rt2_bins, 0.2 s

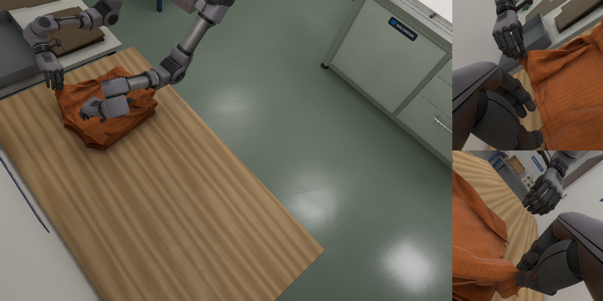R 560 -141 167, 28 33 -90, 10 92 37, 0, tips 14 38 125, 21 51 126, 5 51 126, -11 47 122, -28 49 109. L 561 101 189, 5 -14 -99, -9 98 -15, 26, tips 15 -26 124, 22 -68 125, 5 -67 125, -13 -68 122, -32 -68 109. Base. Camera 1012 896 1362, -50 -24 -84, -63 76 16

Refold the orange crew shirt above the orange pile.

0 127 126 131 128 126 128 255 128 128 128 128 128 128 128 128 128 128 128 128 128 128 128 128 128 128 128 128 128 185 128 128 128 128 128 128 128 128 128 128 128 128 128 128 128 128 128 128
